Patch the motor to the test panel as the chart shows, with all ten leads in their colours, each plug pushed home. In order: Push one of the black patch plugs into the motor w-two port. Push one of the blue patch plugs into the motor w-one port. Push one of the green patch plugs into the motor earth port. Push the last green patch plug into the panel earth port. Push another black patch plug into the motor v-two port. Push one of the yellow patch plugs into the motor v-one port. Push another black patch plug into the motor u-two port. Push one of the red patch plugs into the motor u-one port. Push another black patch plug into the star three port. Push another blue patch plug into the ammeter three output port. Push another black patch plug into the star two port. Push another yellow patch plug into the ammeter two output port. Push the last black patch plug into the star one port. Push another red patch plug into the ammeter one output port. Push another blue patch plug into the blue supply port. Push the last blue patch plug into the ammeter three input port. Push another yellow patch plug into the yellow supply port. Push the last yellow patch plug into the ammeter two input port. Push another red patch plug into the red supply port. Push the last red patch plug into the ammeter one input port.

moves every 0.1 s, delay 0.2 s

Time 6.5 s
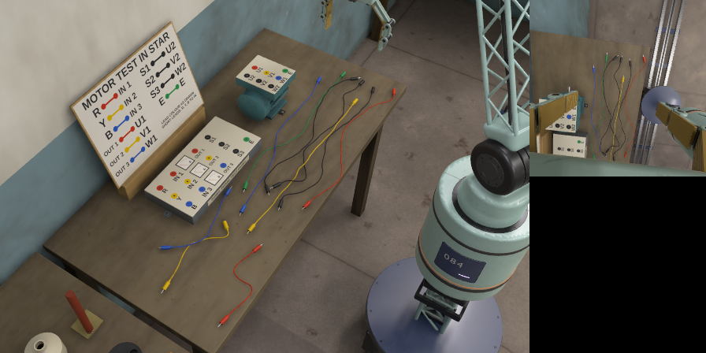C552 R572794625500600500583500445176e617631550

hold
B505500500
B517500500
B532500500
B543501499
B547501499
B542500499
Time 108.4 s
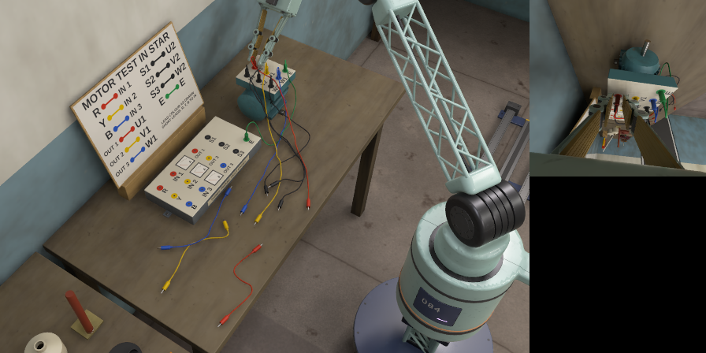C552 R498824639463572442584499446024e578718590

R506487510499501501500
R510478516
R511473512501502500500
R508476499503505498500
R504481483504508497500
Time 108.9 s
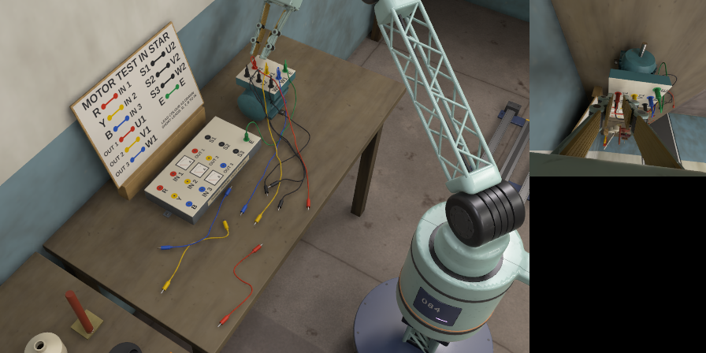C552 R501817644462572442583500445024e581716591

R503488474506510495500
R504494470507512494500
R504495467507513493500
R504495467508514492500
R504496467508516490500
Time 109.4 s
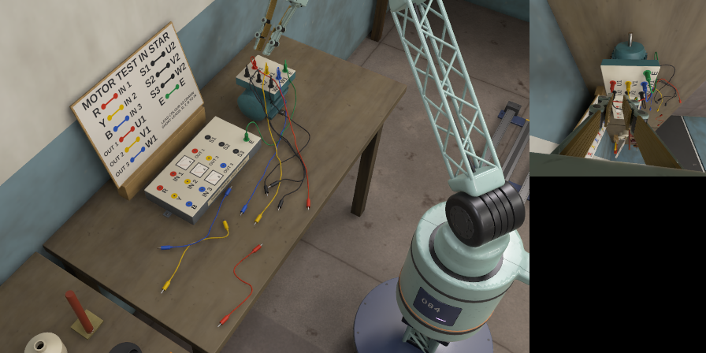C552 R504810632457579456572500430024e587690572

R504495466508517489500
R503496464507518487500
R503497463507520485500
R502498463507521485500
R501500466505519485500
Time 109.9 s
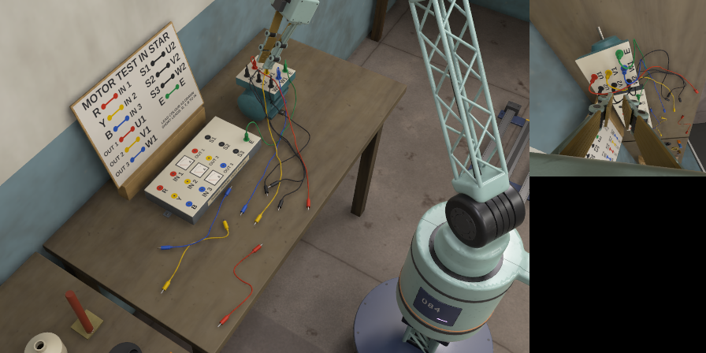C552 R506808614462590480544499410024e590667542

R500503470503518486500
R499504471502517486500
R499505470501517486500
R498509472500518486500
R499512472499519486500
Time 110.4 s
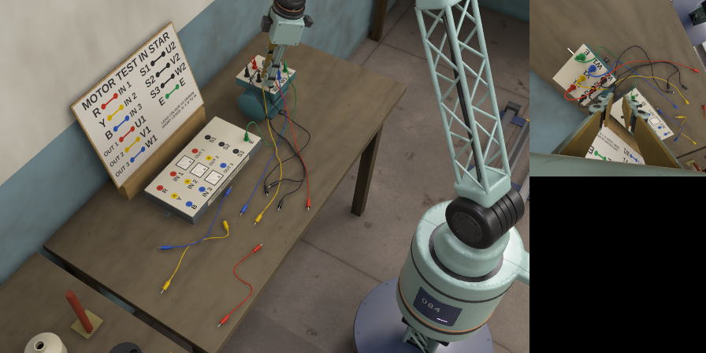C552 R506809596481598499509500400024e586659523

R499513471498521486500
R498517468496524484500
R497521467494525482500
R496524465491528482500
R497526463489531481500
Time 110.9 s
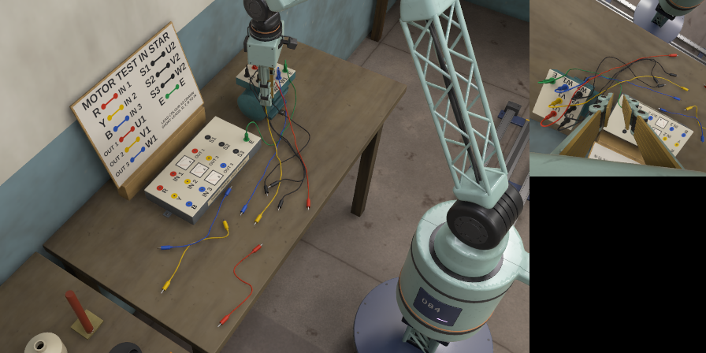C552 R505816579508600498469500405024e571665521

R497527464486532482500
R497528463483532484500
R499528465481532487500
R499529466481531489500
R500529466481528492500
